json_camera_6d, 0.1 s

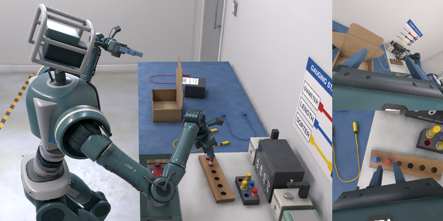R 171 170 1505, 32 68 66, 53 44 -72, 29. L -139 -266 1758, 92 35 -17, -21 8 -97, 110. Base. Camera 1003, 2 -86 -51
{"right": {"position": [0.171, 0.170, 1.505], "rotation": [0.782, -0.582, 0.224, 0.535, 0.442, -0.720], "gripper": 0.029}, "left": {"position": [-0.139, -0.266, 1.758], "rotation": [0.322, -0.934, -0.152, -0.214, 0.085, -0.973], "gripper": 0.110}, "base": [0.000, 0.000, 0.000]}

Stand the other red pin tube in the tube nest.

{"right": {"position": [0.172, 0.170, 1.504], "rotation": [0.784, -0.579, 0.224, 0.535, 0.447, -0.717], "gripper": 0.029}, "left": {"position": [-0.138, -0.266, 1.758], "rotation": [0.322, -0.935, -0.152, -0.214, 0.085, -0.973], "gripper": 0.110}, "base": [0.000, 0.000, 0.000]}
